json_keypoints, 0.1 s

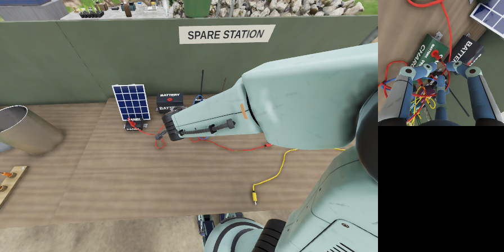R 424 246 110, 64 8 -77, 76 9 64, 25, tips 0 -19 147, 18 10 147, -19 11 148. Base. Head -3 54. Camera 57 206 582, 58 -3 -81, -5 -100 0
{"arm": {"points": [347.4, 236.2, 201.6, 406.6, 244.1, 95.2, 440.7, 248.2, 123.8], "thumb": [0.0, -18.5, 146.6], "index": [17.6, 10.2, 147.1], "middle": [-19.1, 11.4, 147.7]}, "base": [0.0, 0.0, 0.000], "head": [-0.050, 0.949]}

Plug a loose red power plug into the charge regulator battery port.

{"arm": {"points": [330.8, 233.5, 229.8, 393.6, 234.8, 125.5, 423.5, 246.4, 151.8], "thumb": [0.0, -17.8, 146.3], "index": [16.1, 8.7, 146.9], "middle": [-16.1, 9.4, 146.7]}, "head": [-0.052, 0.947]}
